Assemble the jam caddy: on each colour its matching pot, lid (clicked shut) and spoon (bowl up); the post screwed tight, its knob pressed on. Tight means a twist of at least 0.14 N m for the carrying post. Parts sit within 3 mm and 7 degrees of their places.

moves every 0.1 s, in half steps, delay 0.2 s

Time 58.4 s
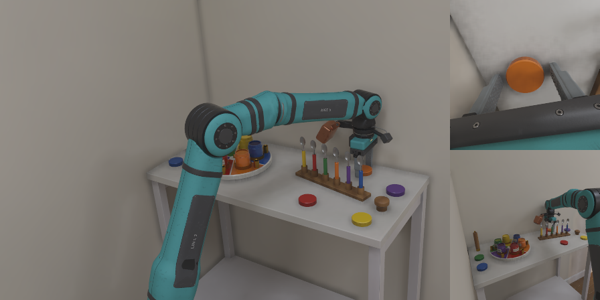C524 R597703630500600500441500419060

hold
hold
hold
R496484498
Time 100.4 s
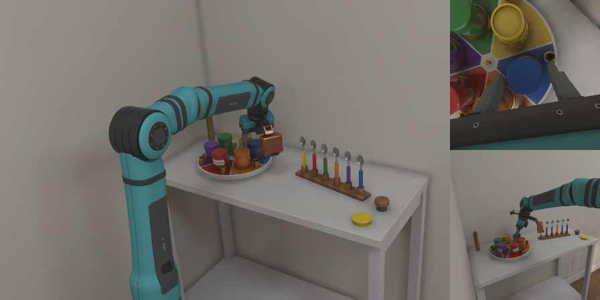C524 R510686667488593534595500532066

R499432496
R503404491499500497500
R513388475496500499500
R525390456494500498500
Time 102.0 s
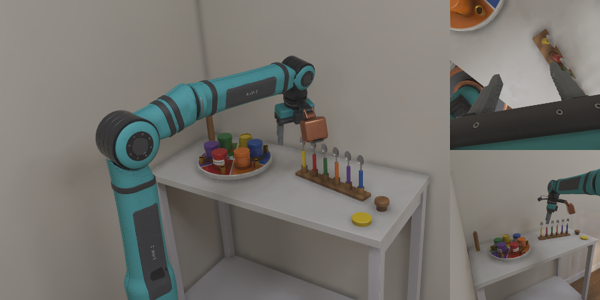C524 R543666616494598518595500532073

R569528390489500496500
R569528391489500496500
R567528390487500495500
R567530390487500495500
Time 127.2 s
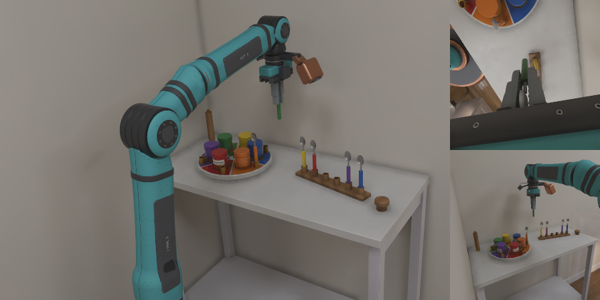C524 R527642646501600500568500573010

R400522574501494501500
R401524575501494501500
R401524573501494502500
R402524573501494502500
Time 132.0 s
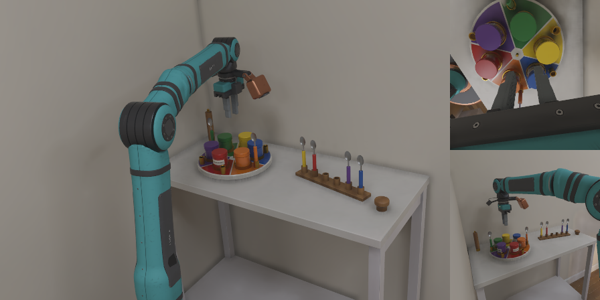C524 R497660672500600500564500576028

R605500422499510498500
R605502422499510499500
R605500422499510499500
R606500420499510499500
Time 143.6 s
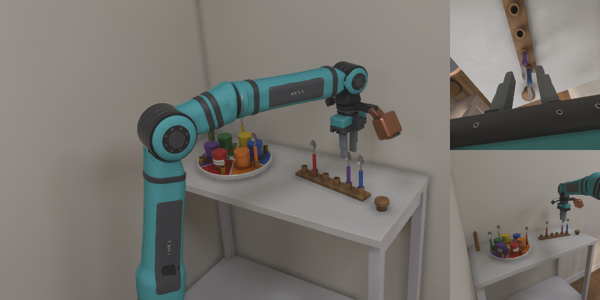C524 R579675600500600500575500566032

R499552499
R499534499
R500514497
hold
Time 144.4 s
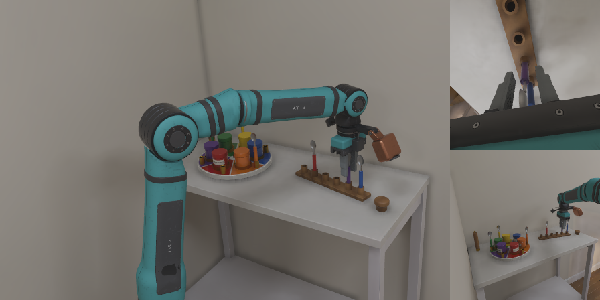C524 R579687600500600500575500566029

hold
R499496499
hold
hold
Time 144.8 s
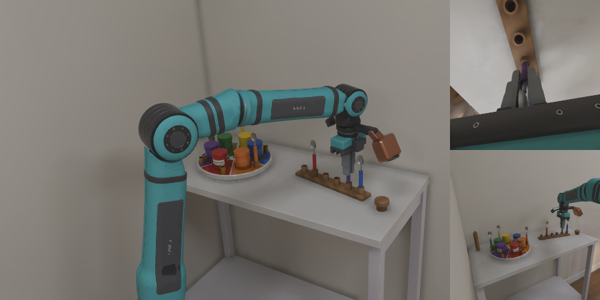C524 R579687600500600500575500566010

hold
R499484499
R499470499
R497452497
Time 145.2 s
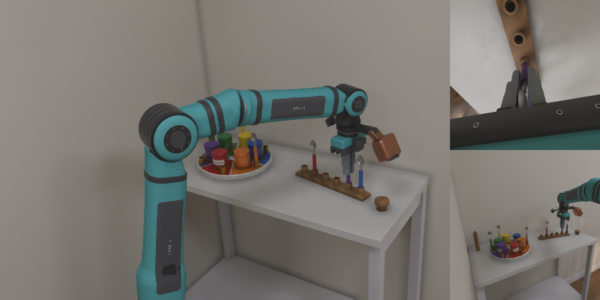C524 R579686600500600500575500566010

R494442500
R474436512500496500500
R449436524500490500500
R420448538500480500500
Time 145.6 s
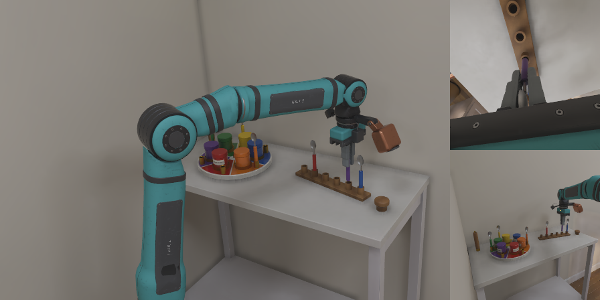C524 R577677601500600500575500567010

R403464549500472500500
R398476551500464500500
R400482550501460501500
R404484549501458502500
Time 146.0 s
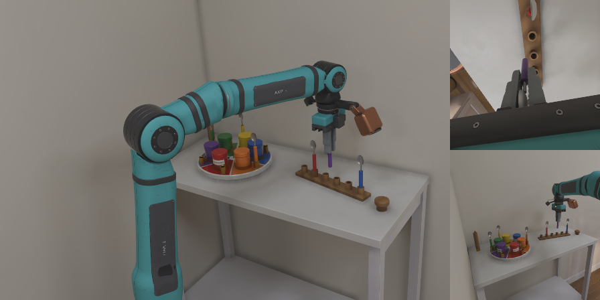C524 R564670608501600499565500576010

R402486549501456502500
R403486549501456502500
R402484550501458502500
R403486549501458502500
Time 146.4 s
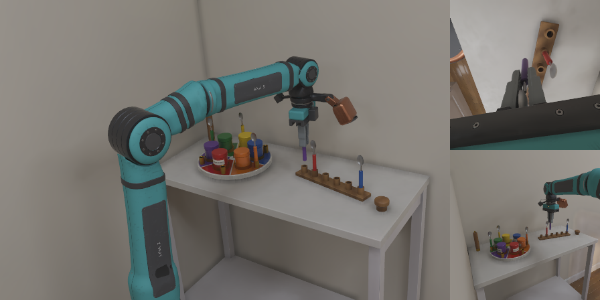C524 R546667618500600499542500591010

R402486548502458499500
R403486548502456499500
R402486549502456502500
R403486550500458502500
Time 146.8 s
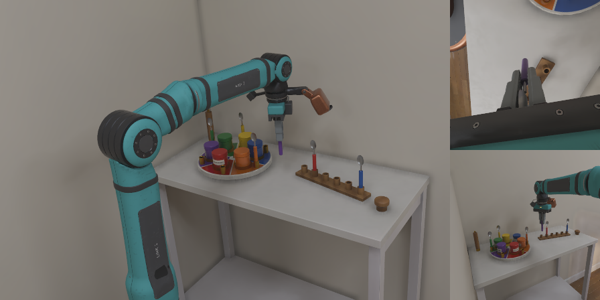C524 R526665629501600499512500599010

R402486550500458502500
R403486550502458502500
R403484549502458502500
R403484549502458500500
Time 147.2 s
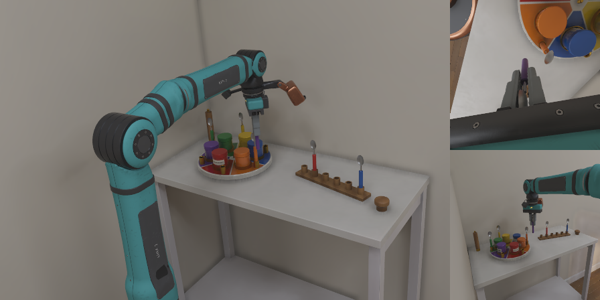C524 R510663637501600499487501599010

R402486551502456500500
R402486552501456503500
R403488550501458503500
R403494549499458502500
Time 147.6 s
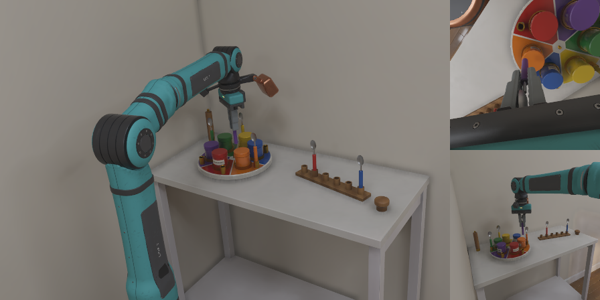C524 R492660647501600500460501592010

R403502551500458500500
R402522551502460501500
R408542548502464501500
R430560535502474501500
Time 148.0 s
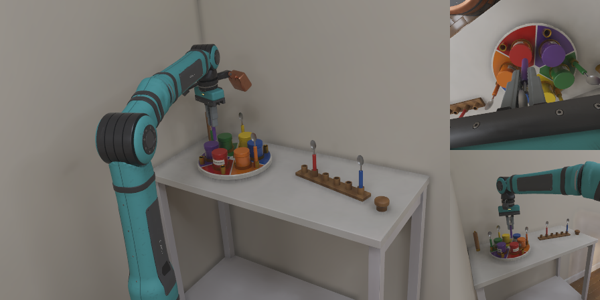C524 R472661657501600499434501576010

R455568523501484501500
R479560509501492501500
R491542502
R497520500
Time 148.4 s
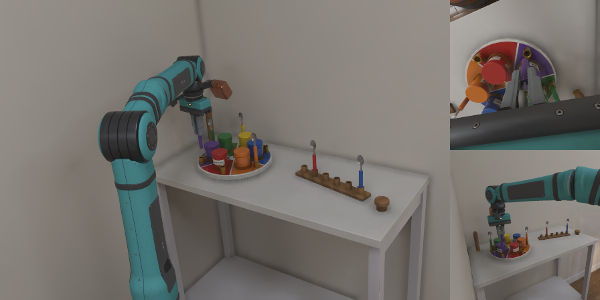C524 R462671663501600500425501567010

hold
hold
hold
R500506497
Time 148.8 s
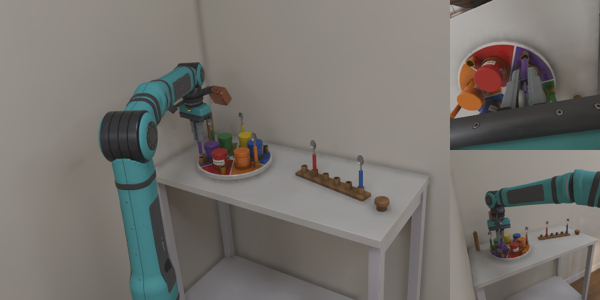C524 R461675663500600500425500566010

R499512498
R499516498
R499516498
R500520497
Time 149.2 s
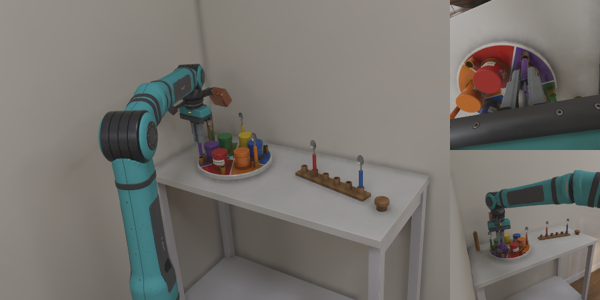C524 R461677663500600500425500566010

R500526497
R499530498
R499528498
R499518498500500500500
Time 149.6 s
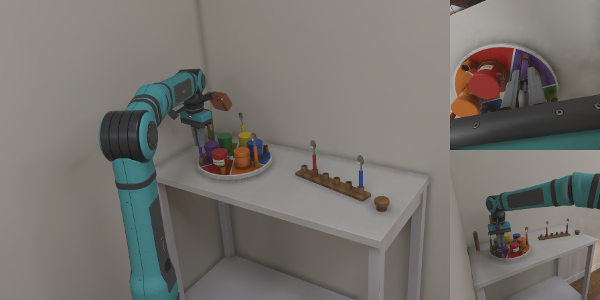C524 R462683663500600500425500566010

hold
hold
R499500498500500500518
hold
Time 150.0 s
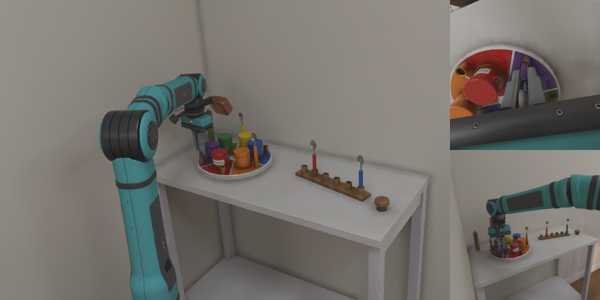C524 R462685663500600500425500566010

hold
hold
R500494497
R500482497
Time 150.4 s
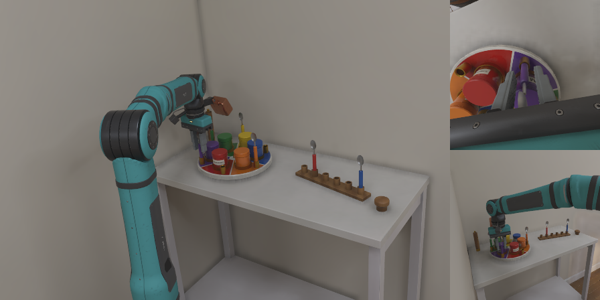C524 R461685663500600500425501566028

R500464497
R499432498
R499408498
R502398496
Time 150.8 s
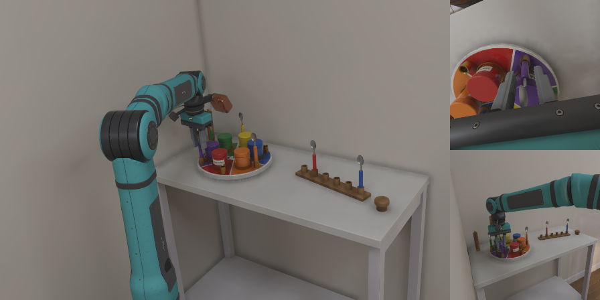C524 R462681663500600500425500566028

R512408492500498500500
R542432481500490500500
R573456471500478500500
R591478463500468500500
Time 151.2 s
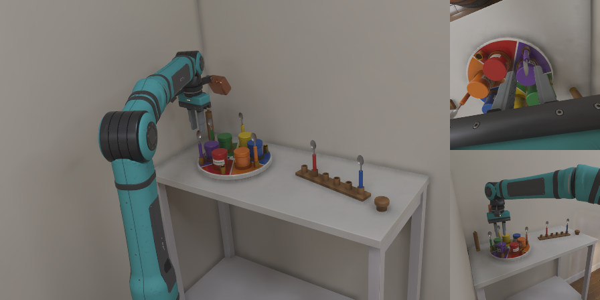C524 R464663662500600500424500564028

R593490461500462500504
R590498462500458500500
R588500464499456498500
R587500463499456498500
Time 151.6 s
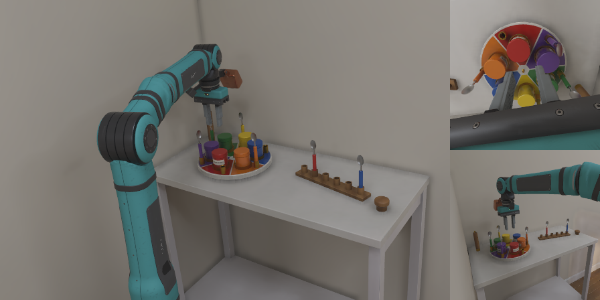C524 R481660655500600500411500545032

R587500464499456498500
R587500463500456500500
R586500464500456500500
R587500462500458500500
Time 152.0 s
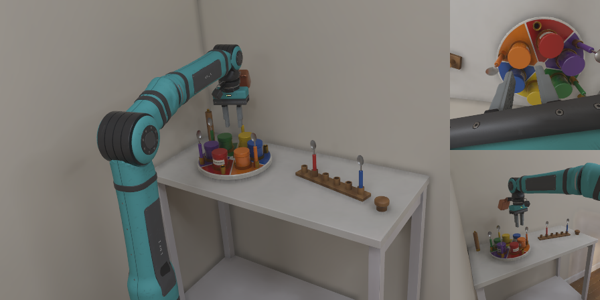C524 R496661649500600500402500521032

R587498463500458498500
R587498463500456498500
R585498465500456498500
R586500463500456500500
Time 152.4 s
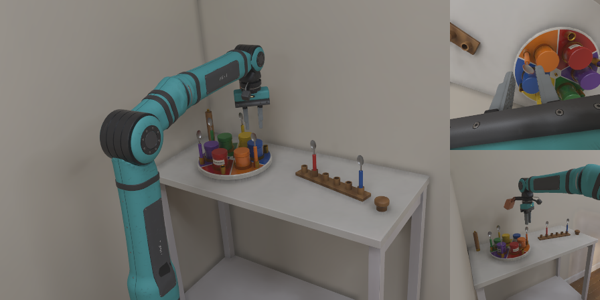C524 R513661643500600500400500493032

R586500463500458500500
R588500463500458500500
R586500463499456497500
R589498463499456497500
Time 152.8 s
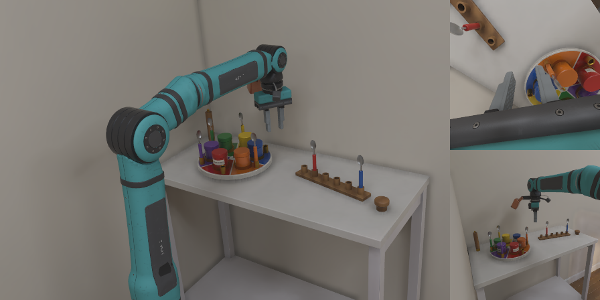C524 R531661636499600500408500462032

R589498462499458497500
R588504462500466500500
R580508466500476500500
R558514474500486500500
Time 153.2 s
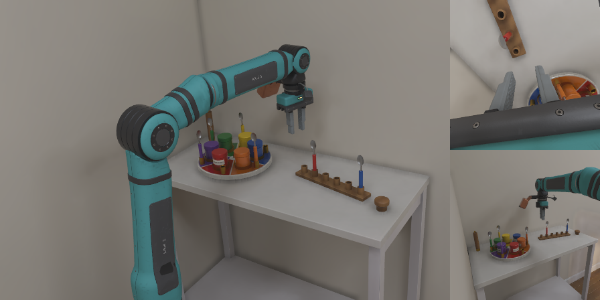C524 R548662629500600500421500438032

R534516484498494499500
R512512492
hold
hold
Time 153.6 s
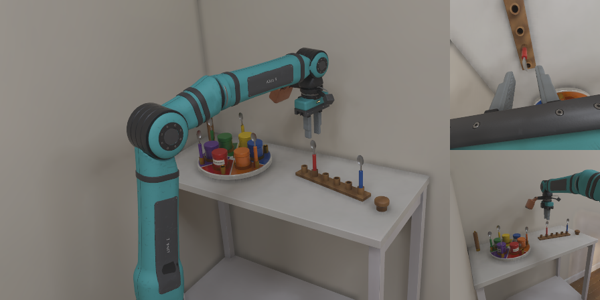C524 R556665626500600500425500434032

hold
R499510499
R499528499
R499556499
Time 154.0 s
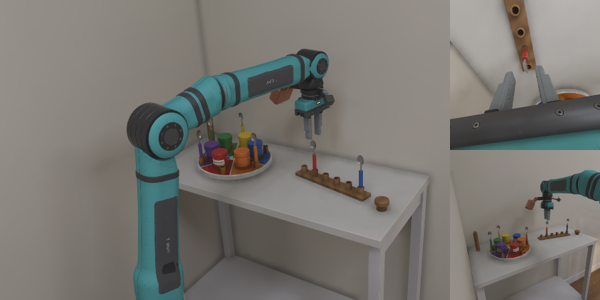C524 R556665626500600500425500434032

R498576496
R498582496
R497574497
R497552497
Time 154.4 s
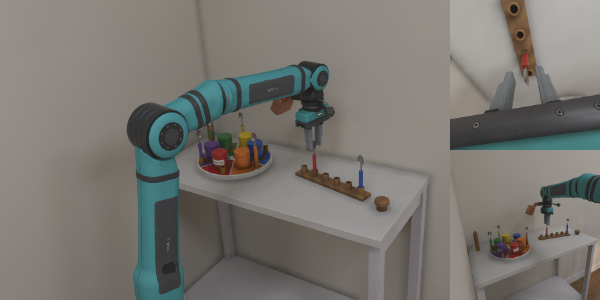C524 R557677626500600500425500434032

R497532497
R499514499
R499504499
hold
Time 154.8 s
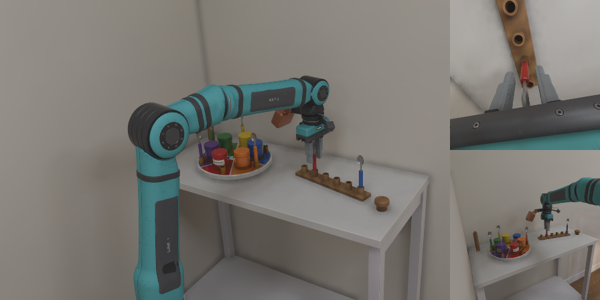C524 R556687626500600500425500434032

R499496499500500500468
hold
hold
hold
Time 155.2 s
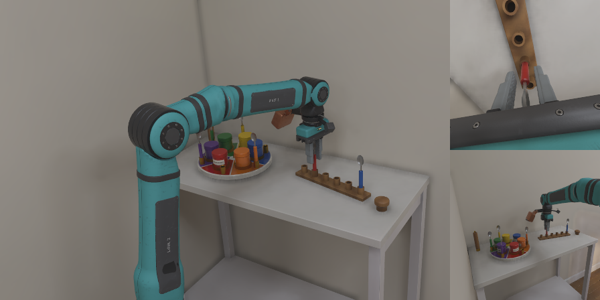C524 R556687626500600500425500434011

hold
hold
R498484496
R498468496
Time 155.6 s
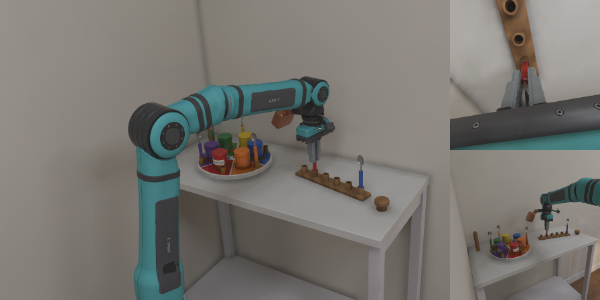C524 R556687626500600500425500434010

R497450497
R492440501
R466440505500502500500
R434446511500504500500
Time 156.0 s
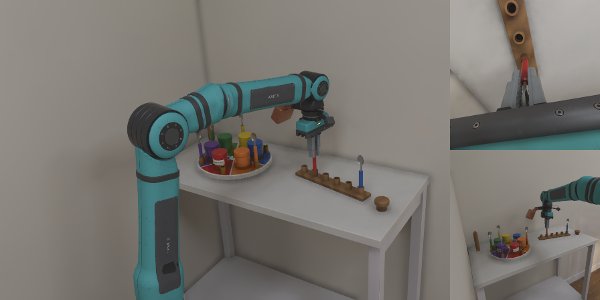C524 R556679626500600500425500434010

R400460516500508500500
R384474521500510500500
R374484522502510501500
R373488523502510501500
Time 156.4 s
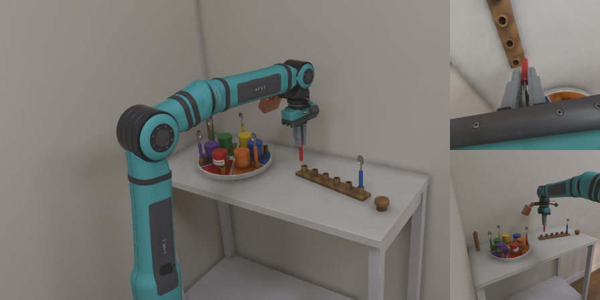C524 R541672629500600499422500437010

R372490521502512501500
R372490523502512501500
R372490523502512501500
R372490523502512501500
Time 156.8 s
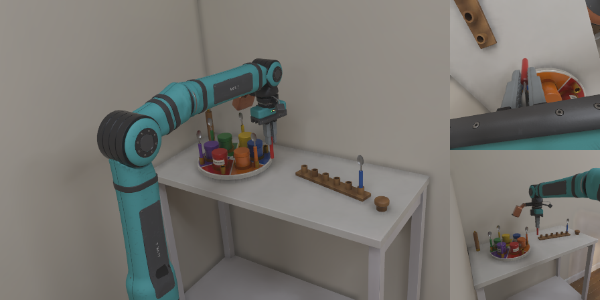C524 R517670634501600500418500443010

R371492524502512501500
R373498523501510503500
R387512520501508503500
R407524515501506503500
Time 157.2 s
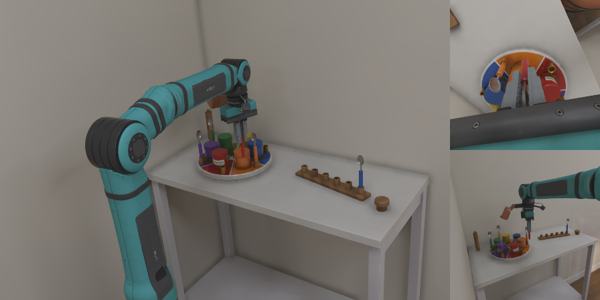C524 R494669638501600500414501449010

R441530510
R470528504500502500500
R491518500
hold
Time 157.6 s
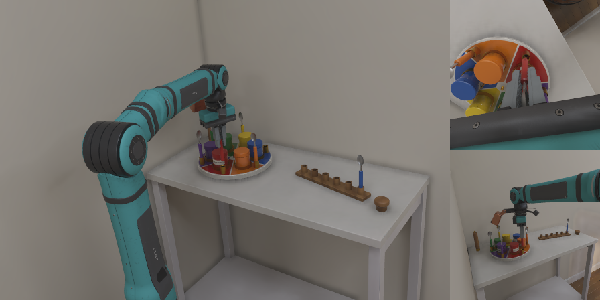C524 R481673641500600500413500452010

hold
hold
R500506500
R501514498
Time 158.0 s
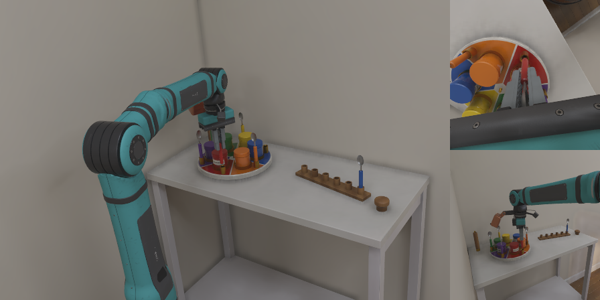C524 R481675641500600500412500452010

R501516498
R501516498
R498520499
R498526499
